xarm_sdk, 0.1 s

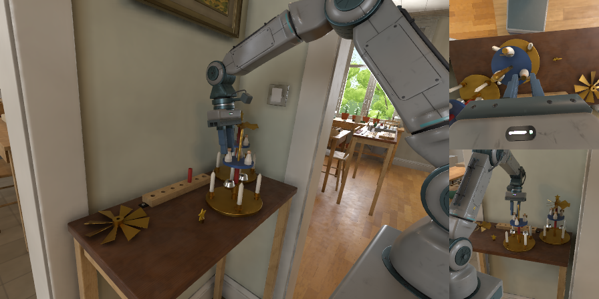R 571 32 183, -23 -4 -97, -18 98 0, 24. Base. Camera 103 500 369, 69 -67 -27, -67 -73 9
arm.set_servo_cartesian([571.3, 31.5, 183.0, 179.9, -13.2, -169.9])
arm.set_gripper_position(188)
base.move(0.0, 0.0, 0.0)

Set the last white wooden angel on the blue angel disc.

arm.set_servo_cartesian([571.2, 31.5, 183.1, 179.9, -13.2, -169.9])
arm.set_gripper_position(304)
